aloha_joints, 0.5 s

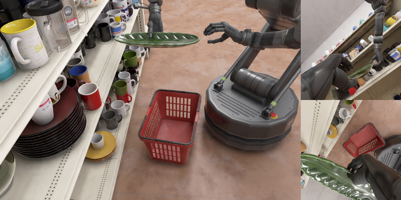R joints 33 78 -71 96 -25 17 -100, 443 -350 671, 70 71 -8, -6 -5 -100, 0, tips 16 45 122, 25 58 125, 5 60 125, -12 60 121, -28 56 109. L joints 49 16 -126 98 -86 -77 118, 290 -113 692, 66 -64 -39, -22 34 -92, 34, tips 15 -22 124, 21 -71 126, 4 -71 126, -12 -72 122, -28 -74 109. Torso joints 202. Camera 1135 574 1231, -44 -63 -64, -77 63 -8
[0.861, 0.287, -2.202, 1.709, -1.495, -1.346, 2.058, 0.35, 0.015, -0.022, 0.124, 0.021, -0.071, 0.126, 0.004, -0.071, 0.126, -0.012, -0.072, 0.122, -0.028, -0.074, 0.109, 0.579, 1.362, -1.236, 1.671, -0.436, 0.291, -1.742, 0.00, 0.016, 0.045, 0.122, 0.025, 0.058, 0.125, 0.005, 0.060, 0.125, -0.012, 0.060, 0.121, -0.028, 0.056, 0.109, 0.202]

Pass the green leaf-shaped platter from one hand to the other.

[0.724, 0.173, -2.055, 1.519, -1.542, -1.300, 1.992, 0.35, 0.015, -0.022, 0.124, 0.021, -0.071, 0.125, 0.004, -0.071, 0.126, -0.012, -0.072, 0.122, -0.027, -0.074, 0.109, 0.560, 1.358, -1.214, 1.666, -0.406, 0.303, -1.768, 0.00, 0.019, 0.075, 0.105, 0.020, 0.036, 0.114, 0.005, 0.048, 0.120, -0.012, 0.053, 0.118, -0.027, 0.053, 0.108, 0.202]
